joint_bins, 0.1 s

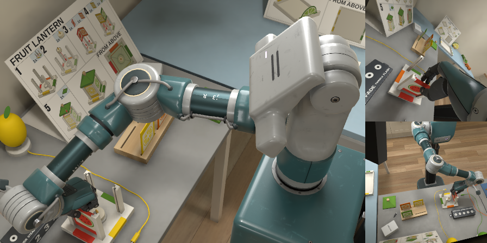R joints 84 -3 -107 69 -94 115 -11, 498 31 129, -6 -10 -99, -13 -99 10, 13, tips 15 33 124, 24 61 126, 7 61 125, -10 40 65, -21 39 58. Torso joints 749. Base. Camera 40 424 1092, 28 -58 -76, -90 -43 0

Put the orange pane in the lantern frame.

139 134 122 142 134 124 124 36 128 128 128 128 128 128 128 128 128 128 128 128 128 128 129 124 128 128 128
